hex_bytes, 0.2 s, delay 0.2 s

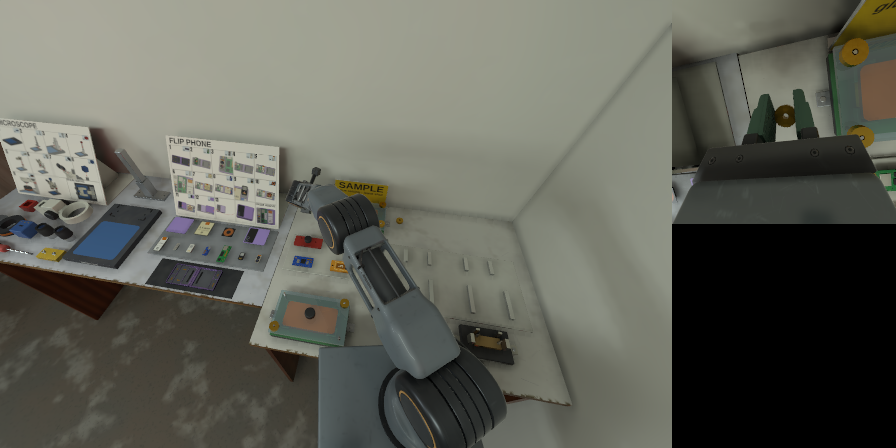R -89 711 694, 12 79 60, 98 0 -19, 24. Base. Camera 1583, 0 77 64, 100 0 0

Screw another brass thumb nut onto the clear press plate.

69A80964280D8027C7D90800800800
